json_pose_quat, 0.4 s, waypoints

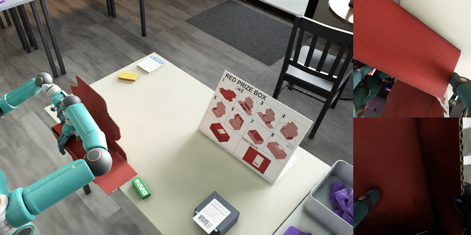R 458 7 827, -15 4 -99, -97 18 16, 92, tips 0 -57 144, 12 54 147, -12 51 147. L 540 108 868, 10 -89 -44, 87 29 -40, 103, tips 0 60 146, 12 -62 146, -12 -58 147. Base. Camera 163 -921 1913, 49 50 -72, 73 -68 2
{"right": {"position": [0.458, 0.007, 0.827], "rotation": [0.046, 0.637, -0.767, -0.065], "gripper": 0.092, "thumb": [0.000, -0.057, 0.144], "index": [0.012, 0.054, 0.147], "middle": [-0.012, 0.051, 0.147]}, "left": {"position": [0.540, 0.108, 0.868], "rotation": [0.304, 0.404, 0.745, -0.436], "gripper": 0.103, "thumb": [0.000, 0.060, 0.146], "index": [0.012, -0.062, 0.146], "middle": [-0.012, -0.058, 0.147]}, "base": [0.000, 0.000, 0.000]}

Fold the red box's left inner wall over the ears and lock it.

{"right": {"position": [0.459, 0.006, 0.815], "rotation": [0.063, 0.634, -0.767, -0.078], "gripper": 0.089, "thumb": [0.000, -0.048, 0.148], "middle": [-0.012, 0.061, 0.145]}, "left": {"position": [0.541, 0.123, 0.858], "rotation": [0.299, 0.260, 0.850, -0.347], "gripper": 0.098, "thumb": [0.000, 0.058, 0.146], "index": [0.012, -0.054, 0.148]}}
